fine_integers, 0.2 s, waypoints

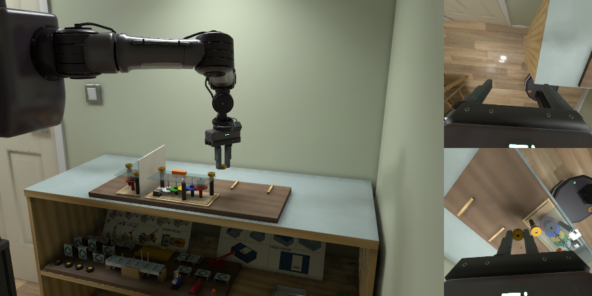R 485 -424 125, 0 0 -100, -79 61 0, 24. L 480 420 290, 0 0 -100, 0 -100 0, 110. Base. Camera -648 -799 497, 92 31 -25, 32 -95 0
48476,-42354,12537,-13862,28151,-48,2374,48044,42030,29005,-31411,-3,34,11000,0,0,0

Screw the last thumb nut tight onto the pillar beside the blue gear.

47426,-41237,13448,-17979,25733,-30,20,48050,42016,29012,-31405,0,30,11000,6,-5,-3
